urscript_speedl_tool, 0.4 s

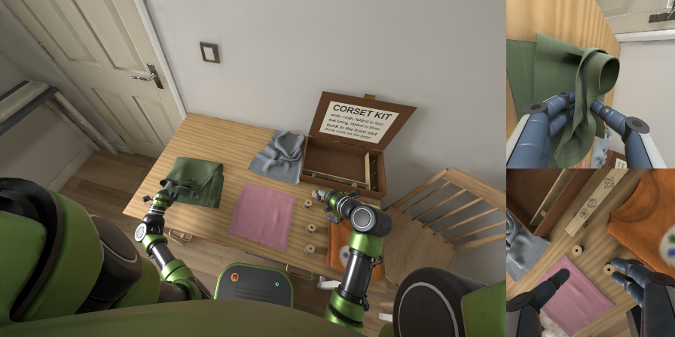R 272 697 265, 3 97 25, 53 20 -82, 60, tips 0 -39 145, 12 38 147, -12 38 147. L -357 804 411, 14 47 87, 13 -88 46, 5, tips 0 5 142, 12 -17 145, -12 -16 145. Base. Head 8 58. Camera 1669, 0 85 53, 100 0 0

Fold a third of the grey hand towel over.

speedl(in_tool([0.000, 0.000, 0.000, 0.00, 0.00, 0.00]), a=5) # right
rq_move(133) # right
set_thumb([0.000, 0.000, 0.000]) # right
set_index([0.000, 0.000, 0.000]) # right
set_middle([0.000, 0.000, 0.000]) # right
speedl(in_tool([0.002, 0.002, -0.011, 0.00, 0.00, 0.00]), a=5) # left
rq_move(166) # left
set_thumb([0.000, 0.023, 0.000]) # left
set_index([0.000, -0.013, 0.001]) # left
set_middle([0.000, -0.016, 0.000]) # left
set_base([0.000, 0.000, 0.000])
set_head([0.00, 0.00])
